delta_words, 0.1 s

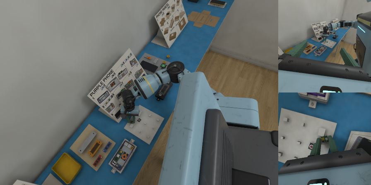R -142 897 292, -4 92 -39, -100 -1 7, 25. L -159 572 -273, 1 16 99, 99 16 -4, 110. Base. Camera 1760, -9 87 49, 100 10 0

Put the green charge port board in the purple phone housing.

R right 0 close 3 B500500500
